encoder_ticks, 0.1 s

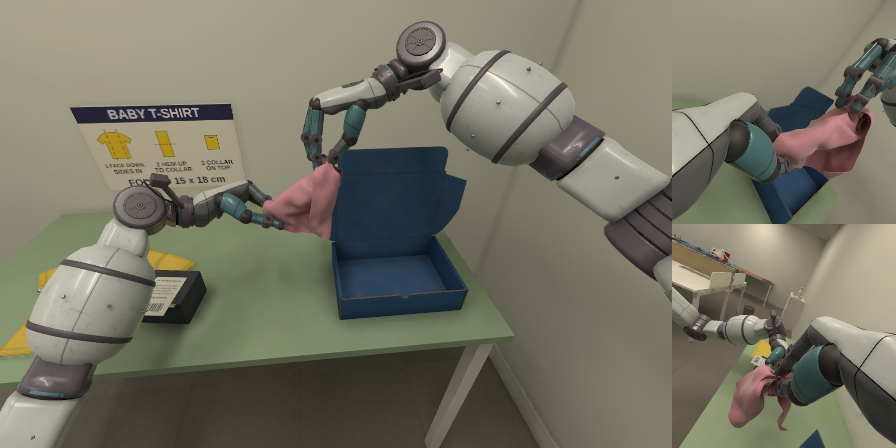R joints 110 36 -61 83 122 -75 -38, 758 -28 1161, -16 32 -93, 7 95 31, 0, tips 21 47 153, 32 65 155, 4 61 155. L joints 63 27 -14 97 90 -68 27, 759 69 1035, -29 -88 -38, -93 35 -8, 0, tips 19 -46 153, 31 -59 154, 6 -59 153. Torso joints 413. Base. Head -5 35. Camera 232 -8 1382, 82 -7 -57, -9 -100 0
3301,2452,1354,2989,3437,1191,1621,0,21,47,153,32,65,155,4,61,155,2768,2351,1884,3156,3077,1275,2361,0,19,-46,153,31,-59,154,6,-59,153,413,0,0,2048,1991,2445

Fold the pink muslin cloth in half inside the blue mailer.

3303,2473,1344,3008,3417,1204,1669,0,25,78,140,28,45,146,7,50,149,2778,2369,1879,3183,3041,1282,2361,0,25,-76,141,28,-41,145,7,-52,150,413,0,0,2048,1990,2445
